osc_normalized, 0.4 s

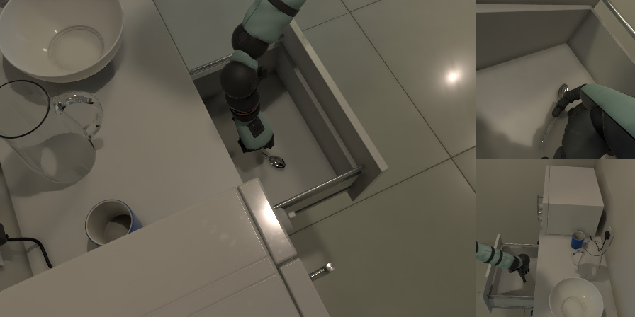R 300 77 48, 9 -36 -93, -15 92 -37, 40, tips 15 10 118, 24 85 121, 5 43 74, -11 40 66, -27 38 59. Base. Camera 578 406 1007, -21 -29 -93, -81 59 0

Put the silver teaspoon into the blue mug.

[-0.015, 0.038, -0.009, 0.047, -0.051, -0.437, 0.65, 0.001, 0.087, -0.026, -0.005, -0.087, -0.049, 0.000, 0.000, 0.000, 0.000, 0.000, 0.000, 0.000, 0.000, 0.000, 0.000, 0.000, 0.000]
